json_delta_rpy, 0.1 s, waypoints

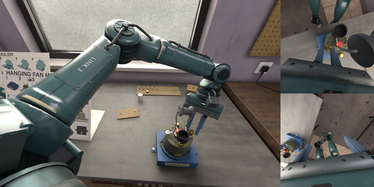R 351 -261 284, 1 0 -100, -37 -93 0, 110. L 438 44 148, -41 0 -91, 0 100 0, 21. Base. Camera 101 48 526, 66 44 -61, 55 -83 0

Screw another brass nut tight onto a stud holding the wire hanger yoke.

{"right": {"position": {"x": -0.1, "y": 0.1, "z": -0.5}}, "left": {"position": {"x": 0.2, "y": -0.1, "z": -0.3}, "rotation": {"roll": 0.0, "pitch": 0.0, "yaw": -12.0}, "grip": 0.00}, "base": {"forward": -0.1, "left": 0.1, "turn_left": 0.0}}
